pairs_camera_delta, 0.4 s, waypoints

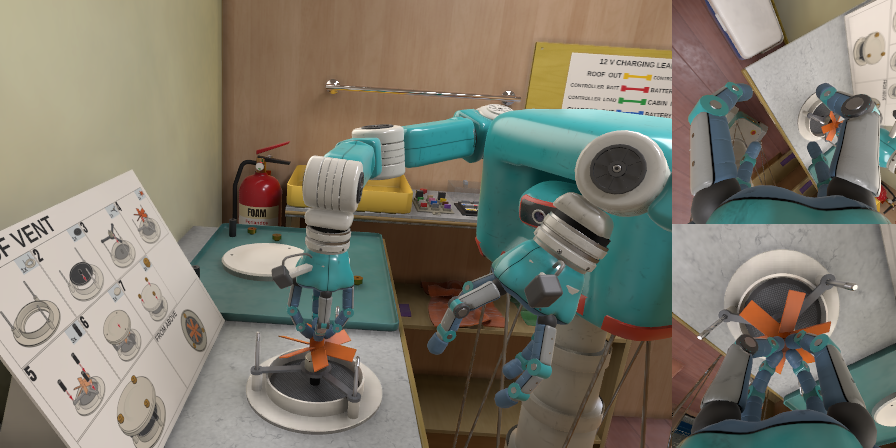R -25 151 733, -10 95 29, -13 -30 94, 7, tips 0 -9 121, 12 0 122, 0 12 122, -11 0 122. L 140 131 511, -51 81 29, -82 -35 -46, 90, tips 0 52 124, 51 0 123, 0 -51 123, -51 0 123. Base. Camera 454, 6 -96 -29

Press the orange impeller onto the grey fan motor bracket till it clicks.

R: position x=-1 y=+12 z=+4 grip=-7 thumb thumb_x=+0 thumb_y=+10 thumb_z=-6 index index_x=-18 index_y=+0 index_z=-11 middle middle_x=+0 middle_y=-17 middle_z=-11 ring ring_x=+18 ring_y=+0 ring_z=-12 | L: position x=+0 y=+0 z=+0 grip=+1 thumb thumb_x=+0 thumb_y=+0 thumb_z=+0 index index_x=+0 index_y=+0 index_z=+0 middle middle_x=+0 middle_y=+0 middle_z=+0 ring ring_x=+0 ring_y=+0 ring_z=+0 | base forward=+0 left=+0 turn_left=+0.0
